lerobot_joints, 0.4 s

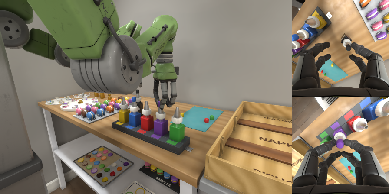R joints -13 -48 68 94 116 153 73, 334 -137 1003, 0 0 -100, 56 83 0, 14, tips 19 -16 145, 18 15 145, -18 9 147, -18 -5 147. L joints -15 -28 81 63 113 156 -3, 436 101 1045, 0 0 -100, 66 75 0, 52, tips 19 34 146, 18 -34 146, -18 -34 146, -18 34 146. Torso joints 831. Base. Camera -117 -425 1170, 74 62 -25, 63 -77 -4
{"right_j1.pos": -13.3, "right_j2.pos": -47.9, "right_j3.pos": 68.4, "right_j4.pos": 94.2, "right_j5.pos": 115.8, "right_j6.pos": 153.1, "right_j7.pos": 72.8, "right_grip.pos": 11, "right_thumb_x.pos": 18.7, "right_thumb_y.pos": -15.6, "right_thumb_z.pos": 145.5, "right_index_x.pos": 18.4, "right_index_y.pos": 14.8, "right_index_z.pos": 145.5, "right_middle_x.pos": -18.4, "right_middle_y.pos": 8.9, "right_middle_z.pos": 146.6, "right_ring_x.pos": -18.4, "right_ring_y.pos": -4.5, "right_ring_z.pos": 146.7, "left_j1.pos": -15.1, "left_j2.pos": -28.2, "left_j3.pos": 81.3, "left_j4.pos": 62.8, "left_j5.pos": 113.3, "left_j6.pos": 155.9, "left_j7.pos": -3.3, "left_grip.pos": 41, "left_thumb_x.pos": 18.6, "left_thumb_y.pos": 34.4, "left_thumb_z.pos": 146.3, "left_index_x.pos": 18.4, "left_index_y.pos": -33.9, "left_index_z.pos": 146.5, "left_middle_x.pos": -18.4, "left_middle_y.pos": -34.4, "left_middle_z.pos": 146.5, "left_ring_x.pos": -18.4, "left_ring_y.pos": 34.3, "left_ring_z.pos": 146.5, "t1.pos": 830.6, "forward.pos": 0.0, "left.pos": 0.0, "turn_left.pos": 0.0}

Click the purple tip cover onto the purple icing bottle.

{"right_j1.pos": -13.3, "right_j2.pos": -49.9, "right_j3.pos": 71.7, "right_j4.pos": 94.3, "right_j5.pos": 114.1, "right_j6.pos": 155.0, "right_j7.pos": 71.2, "right_grip.pos": 27, "right_thumb_x.pos": 18.7, "right_thumb_y.pos": -28.7, "right_thumb_z.pos": 146.0, "right_index_x.pos": 18.4, "right_index_y.pos": 27.4, "right_index_z.pos": 146.0, "right_middle_x.pos": -18.4, "right_middle_y.pos": 23.6, "right_middle_z.pos": 146.2, "right_ring_x.pos": -18.4, "right_ring_y.pos": -21.7, "right_ring_z.pos": 146.3, "left_j1.pos": -15.1, "left_j2.pos": -28.2, "left_j3.pos": 81.3, "left_j4.pos": 62.8, "left_j5.pos": 113.3, "left_j6.pos": 155.9, "left_j7.pos": -3.3, "left_grip.pos": 42, "left_thumb_x.pos": 18.6, "left_thumb_y.pos": 35.1, "left_thumb_z.pos": 146.3, "left_index_x.pos": 18.4, "left_index_y.pos": -34.3, "left_index_z.pos": 146.5, "left_middle_x.pos": -18.4, "left_middle_y.pos": -34.7, "left_middle_z.pos": 146.5, "left_ring_x.pos": -18.4, "left_ring_y.pos": 35.4, "left_ring_z.pos": 146.5, "t1.pos": 831.0, "forward.pos": 0.1, "left.pos": 0.0, "turn_left.pos": 0.0}
